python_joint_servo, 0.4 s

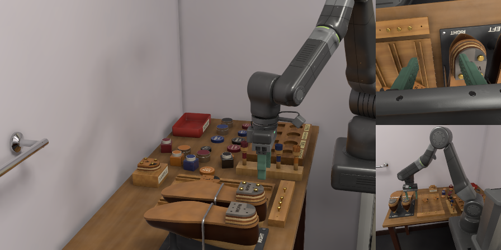R joints -64 36 87 0 57 64, 334 410 188, 0 0 -100, 0 100 0, 65. Torso joints 489. Base. Camera 128 1652 783, 30 -89 -35, -95 -30 -4
arm.servo_j([-1.115, 0.624, 1.515, -0.004, 1.002, 1.116])
arm.gripper.move(0.065)
torso.move(0.489)
base.move(0.000, 0.000, 0.000)

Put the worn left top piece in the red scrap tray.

arm.servo_j([-1.174, 0.826, 1.112, -0.001, 1.200, 1.172])
